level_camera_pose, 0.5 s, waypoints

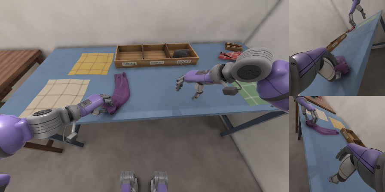R 191 349 272, 0 100 0, -72 0 69, 62, tips 15 8 125, 21 86 125, 4 86 126, -13 86 122. L -183 425 236, 24 92 32, -55 40 -73, 17, tips 16 -36 121, 21 -65 124, 4 -70 124, -12 -69 122. Base. Head 0 54. Camera 452, 0 81 59, 100 0 0
R548587318500600500428500569062t500500500i500500500m500500500r500500500 L454606309524592532445540427017t500500500i500500500m500500500r500500500 B500500500 E500500

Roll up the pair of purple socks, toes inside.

R548587318500600500428500570063 L455607309523593530444538426000t500492499i500508499m500508500r500508500
